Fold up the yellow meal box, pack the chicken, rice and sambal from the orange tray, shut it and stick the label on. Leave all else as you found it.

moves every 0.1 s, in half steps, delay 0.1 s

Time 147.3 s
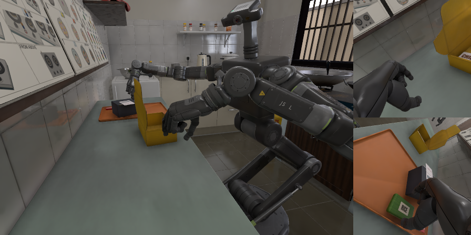C519 R428570556470595492526500403044t515507625i515587625m506543574r490540566l478539559e506535593 L500555379476595521597524503028t514483624i515423625m507456574r490459566l479461560e605547353

R504538499500502500500
R504540499
R502528500
R503516496500500502500
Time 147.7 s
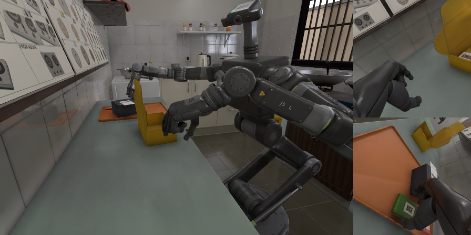C519 R428576556471595492525500403044t515507625i515587625m506543574r490540566l478539559e507538593 L500555379476595521597524503028t514483624i515423625m507456574r490459566l479461560e605547353

R503510495
R506504493
R504506493
R506508493
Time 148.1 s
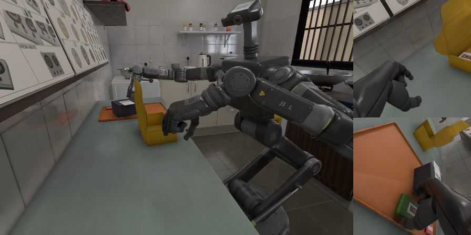C519 R428579555470595492525500403044t515507625i515587625m506543574r490540566l478539559e508539594 L500555379476595521597524503028t514483624i515423625m507456574r490459566l479461560e605547353

R504510493t500499500i500498500
R502506500i500492500
R499502506i500488500
Ri500488500
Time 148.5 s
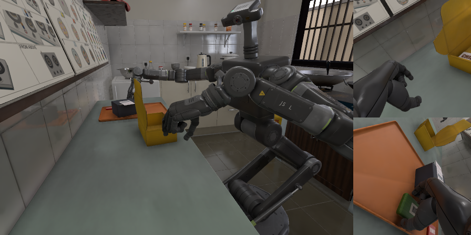C519 R429581554470595492525500403044t515505625i515585625m506543574r490540566l478539559e508540594 L500555379476595521597524503028t514483624i515423625m507456574r490459566l479461560e605547353

R502494502t500504500i500498500
R506476501t500509499i501496499m500500498r500501498l501501499
R511454504t501514499i502492498m500500497r500500497l501501497
R522438504i502489498m500500497
